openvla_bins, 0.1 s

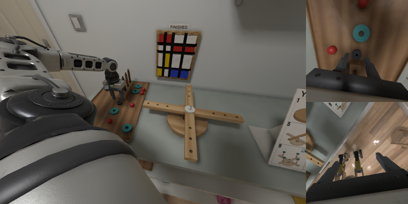R 361 158 128, 0 75 66, 65 50 -57, 110. L -212 -22 659, 0 75 66, -96 -18 20, 47. Base. Head 49 41. Camera 472, 0 -75 -66

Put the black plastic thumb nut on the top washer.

128 128 128 128 128 128 255 129 132 131 128 128 128 108 128 128 128 128 128
